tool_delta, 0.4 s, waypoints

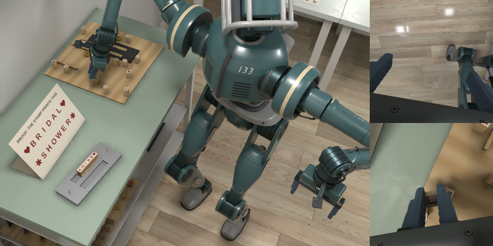R -304 1358 1283, -34 94 -4, -24 -5 97, 17. L 417 1155 625, 0 100 0, -78 0 63, 110. Base. Camera 1456, 4 79 61, 100 -5 0

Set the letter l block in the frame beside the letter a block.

R533355505508502466483 L500500500 B500500500
